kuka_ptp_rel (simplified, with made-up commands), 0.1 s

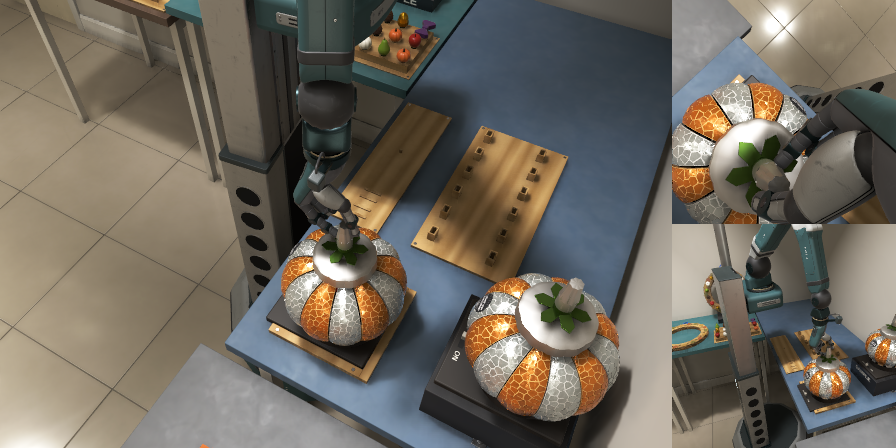R joints 69 35 129 16 117, 220 -353 250, 60 -6 -80, -79 8 -60, 14, tips 16 27 124, 15 68 125, 7 44 63. Torso joints 935. Base. Camera 419 -863 978, -23 56 -79, 92 38 0

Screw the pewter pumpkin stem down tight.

PTP_REL {A1 -1.32, A2 -0.12, A3 0.35, A4 -0.12, A5 13.37}
GRIP(0.1)
